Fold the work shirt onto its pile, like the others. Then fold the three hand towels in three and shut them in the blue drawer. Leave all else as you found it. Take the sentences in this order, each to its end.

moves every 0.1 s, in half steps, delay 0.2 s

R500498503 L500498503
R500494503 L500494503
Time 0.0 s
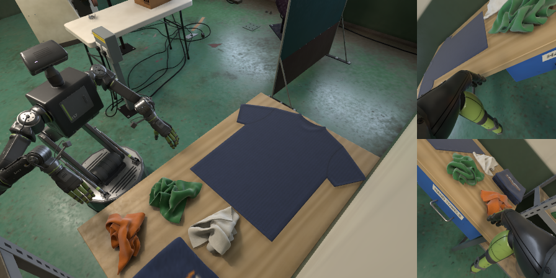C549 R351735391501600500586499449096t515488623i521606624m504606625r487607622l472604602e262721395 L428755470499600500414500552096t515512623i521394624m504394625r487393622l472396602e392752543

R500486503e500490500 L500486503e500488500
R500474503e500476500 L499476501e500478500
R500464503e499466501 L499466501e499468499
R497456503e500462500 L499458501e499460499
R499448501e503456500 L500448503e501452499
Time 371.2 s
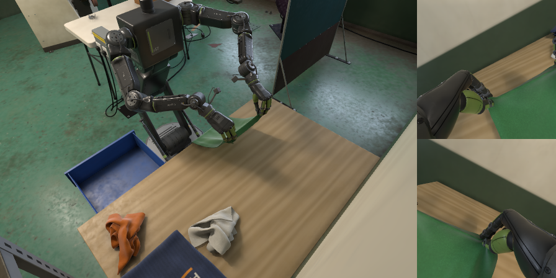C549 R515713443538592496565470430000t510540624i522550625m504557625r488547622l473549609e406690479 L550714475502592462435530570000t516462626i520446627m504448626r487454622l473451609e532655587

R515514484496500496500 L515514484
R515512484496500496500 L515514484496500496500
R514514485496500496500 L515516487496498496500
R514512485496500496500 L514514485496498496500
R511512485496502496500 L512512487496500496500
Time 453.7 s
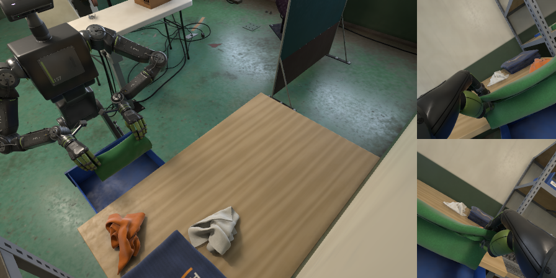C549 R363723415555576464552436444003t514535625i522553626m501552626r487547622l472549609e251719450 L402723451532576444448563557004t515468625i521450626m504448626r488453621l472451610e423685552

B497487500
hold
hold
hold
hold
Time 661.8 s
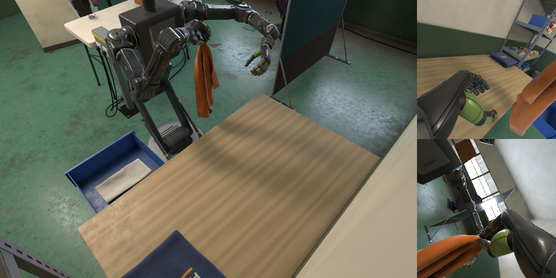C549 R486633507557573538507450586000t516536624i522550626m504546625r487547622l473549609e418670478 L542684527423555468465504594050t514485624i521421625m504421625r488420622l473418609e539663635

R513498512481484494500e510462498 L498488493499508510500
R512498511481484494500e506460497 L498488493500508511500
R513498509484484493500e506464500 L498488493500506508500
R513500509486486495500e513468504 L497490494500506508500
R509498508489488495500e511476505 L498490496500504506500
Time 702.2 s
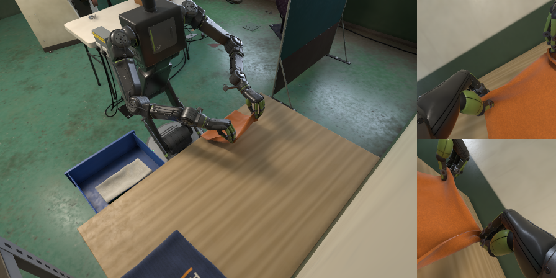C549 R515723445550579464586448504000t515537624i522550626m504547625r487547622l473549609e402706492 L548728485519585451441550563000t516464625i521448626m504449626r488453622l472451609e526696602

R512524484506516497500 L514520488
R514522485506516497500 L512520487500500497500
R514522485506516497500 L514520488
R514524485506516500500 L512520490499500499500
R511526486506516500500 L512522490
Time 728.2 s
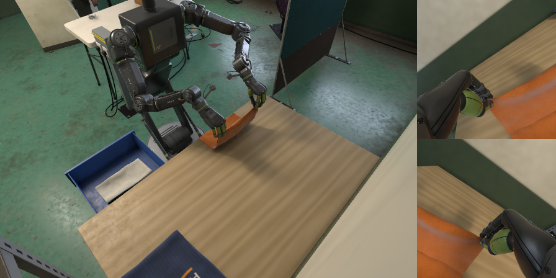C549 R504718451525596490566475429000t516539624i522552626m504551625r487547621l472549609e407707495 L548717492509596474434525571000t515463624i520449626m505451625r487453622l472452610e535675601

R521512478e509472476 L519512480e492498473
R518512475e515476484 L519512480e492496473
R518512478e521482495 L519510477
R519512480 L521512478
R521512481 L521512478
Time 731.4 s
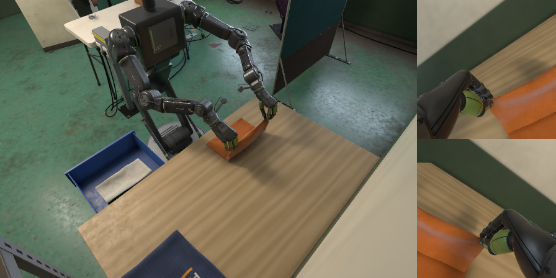C549 R516726439527596489565474429000t516539624i522552626m503551625r487547621l472549609e417699492 L559726480509596473434526571000t515463624i520449626m505451625r487453622l472452610e530677588

R475498523497500497500 L477496525497500497500
R475496523496500496500 L475498523497502497500
R474500525496500496500 L477500525496502496500
R475502526496500496500 L474502525496500496500
R475504523496502496500 L475504523494500495500
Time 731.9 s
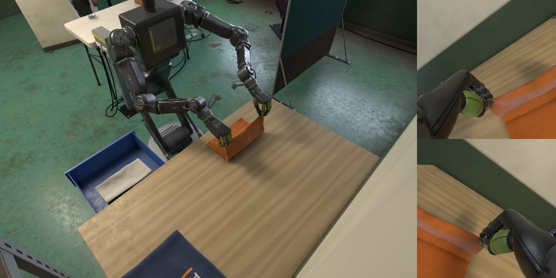C549 R510726446529595486564470430000t516539624i522552626m503551625r487547621l472549609e408706494 L554726486512595470435530570000t515463624i520448626m505451625r487453622l472452610e532679596

R475506523494502495500 L475506523494500495500
R477508525494500495500 L475508523494502495500
R478510523494500495500e469518509 L477508522494502495500
R477512522494500495500e471516511 L479512522494500495500
R477514522494500495500 L479514522494500495500
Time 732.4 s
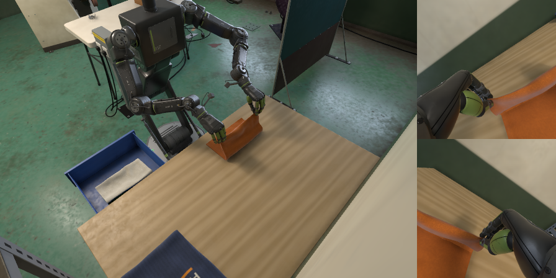C549 R504728452533592482562464431000t516539624i522552626m503551625r487547621l472549609e400713499 L547727492516592465438537569000t515463624i520448626m504451625r487453622l472452610e533684603

R479516522493500493500 L479516522494500495500
R479518522493500493500 L478518521491500495500e494518519
R479518519494500495500 L479518519491500495500e492518517
R479518519493500493500 L479518519493500493500
R481520518491500495500 L481520518493500493500
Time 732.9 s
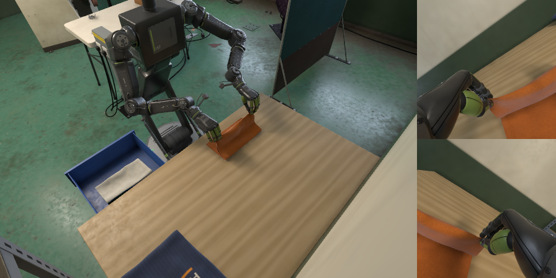C549 R499732458539589476560456433000t516539624i522552626m503551625r487547621l472549609e392718504 L542732497520589459440544566000t515462624i520448626m504451625r487453622l472452610e531689610

R482522519491500495500 L481522518493502493500
R482522519493500493500 L484522517493502493500
R482524519493500493500 L484522517493500493500
R484524517493500493500 L482524516493500493500
R484524517493500493500 L482524516493500493500
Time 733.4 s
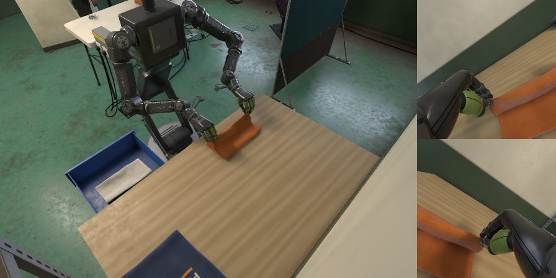C549 R494738462543585470557448437000t516539624i522552626m503551625r487547621l472549609e385723511 L538738502525585453443552563000t515462624i520448626m504451625r487453622l472452610e528695615

R483524515491502492500 L483524515491500492500
R483524515491502492500 L485524516491500492500
R483526515491500492500 L485526516491500492500e485520510
R486526515491500492500 L486526515491500492500
R485528513491500492500 L485526513491500492500
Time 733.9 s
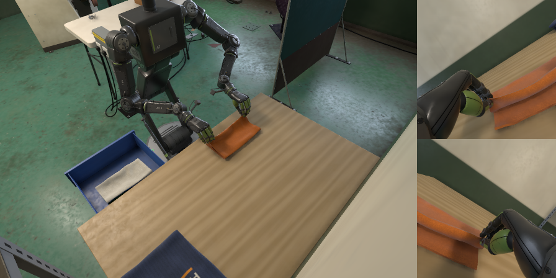C549 R490744466549579464553440440000t516539624i522552626m503551625r487547621l472549609e380727522 L534745506531579447447560559000t515462624i520448626m504451625r487453622l472452610e523702619

R486526515490500490500 L486526515491500492500
R486522515490502490500 L486524515490500490500
R485520516491500492500 L486520515491500492500
R485514513493500493500e517504560 L485514513491500495500
R488510510494500495500e519500550 L488508510494500495500
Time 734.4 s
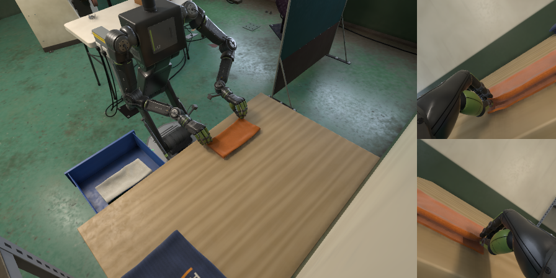C549 R487751470555572457548431446000t516539624i522552626m503551625r487547621l472549609e381731538 L531752509537572441452569554000t515462624i520448626m504451625r487453622l472452610e518708622

R492506506 L492504506
L496500502499500499500
hold
hold
L499498501
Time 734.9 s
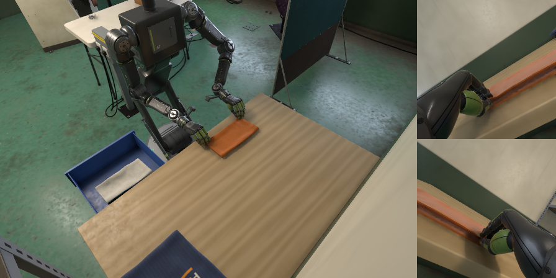C549 R485754472558568455546427449000t516539624i522552626m503551625r487547621l472549609e384731549 L529754511539567438455573551000t515462624i520448626m504451625r487453622l472452610e516710623

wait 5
R499498499 L500498500
hold
hold
L499498499
hold
hold
Re494500492
Re485502478
Re479500467
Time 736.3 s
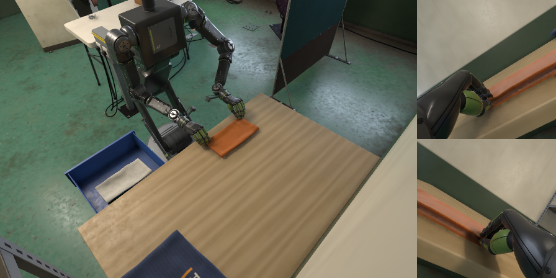C549 R485754472557568455546427449000t516539624i522552626m503551625r487547621l472549609e384731549 L529754511539567438455573551000t515462624i520448626m504451625r487453622l472452610e516710623

R499496499e475498457
Re473496450
R494498503499500499500e476496461 L496500504
R492498509e483498484 L492500509499500499500
R489500514497500497500e483500498 L486500512497500497500
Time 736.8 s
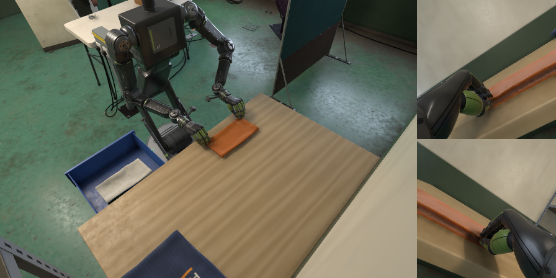C549 R485754472557568455546427449000t516539624i522552626m503551625r487547621l472549609e378731539 L529754511539567438455573551000t515462624i520448626m504451625r487453622l472452610e516710623

R485500516496500496500e482500502 L483498515497500497500
R482500519494500497500e477498501 L482498519497500497500
R482498519494500497500e476496497 L481500520497498494500
R482500519496500496500 L479502519496498496500
R481500518494498495500 L478500518496500496500
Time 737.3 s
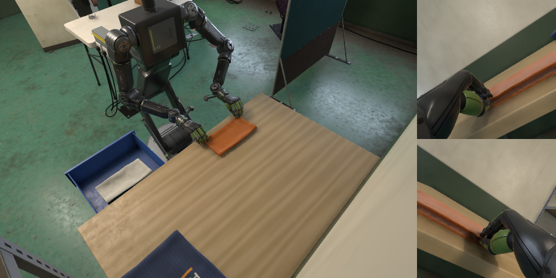C549 R482754475558566452544425451000t516539624i522552626m503551625r487547621l472549609e372730537 L526754514541566436456575549000t515462624i520448626m504451625r487453622l472452610e515711626

R481500520494498495500 L479500519494500495500
R481500520496500496500 L481500520494500495500
R481500520496500496500 L481500520496500496500
R482500519494500495500 L479500522496500496500
R481500520496498496500 L479500522496500496500
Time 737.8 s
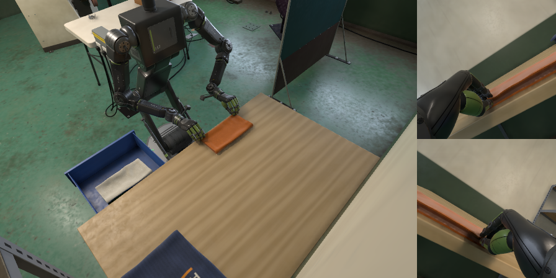C549 R477755480561561450541421455000t516539624i522552626m503551625r487547621l472549609e366729537 L522754520544561434459579545000t515462624i520448626m504450625r487453622l472452610e512712629

R481500520497498497500 L479500519496500496500
R479500519497500497500 L479500519e497502506
R482498519496500496500 L481500520497498497500
R482500519496500496500 L484500520496498496500
R482500516497500497500 L484500518
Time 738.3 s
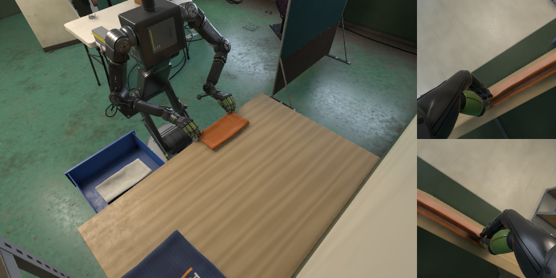C549 R473755485563557448539418458000t516539624i522553626m503551625r487547621l472549609e360728536 L516755525546557432462582543000t515461624i520448626m504450625r487453622l472452610e511713632

R486500515497500497500 L485500513497500497500
R490498510 L490498510
R495500506 L495500506
hold
hold
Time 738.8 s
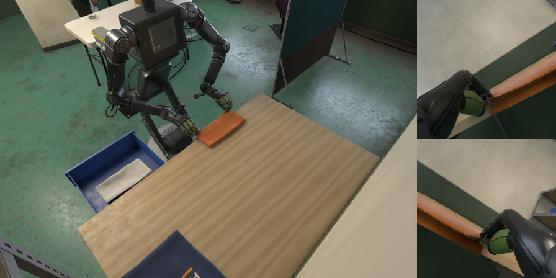C549 R469755489565554446537416460000t516539624i522553626m503551625r487547621l472549609e357727536 L513755529548554431463584540000t515461624i520448626m504450625r487453622l472452610e509714634

hold
hold
hold
hold
hold
